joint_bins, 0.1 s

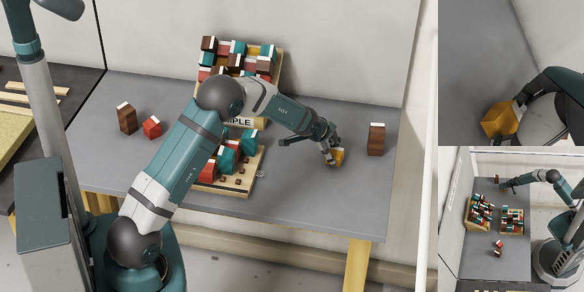R joints -30 43 92 2 -36, 645 324 31, 34 -21 -92, 54 84 0, 22, tips 15 21 124, 15 71 125, 6 44 67. Torso joints 590. Base. Camera 52 -913 1270, 16 73 -66, 97 -25 -4

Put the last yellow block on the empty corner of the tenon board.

128 123 127 144 152 18 128 129 128 128 128 128 128 128 128 128 128 128 128
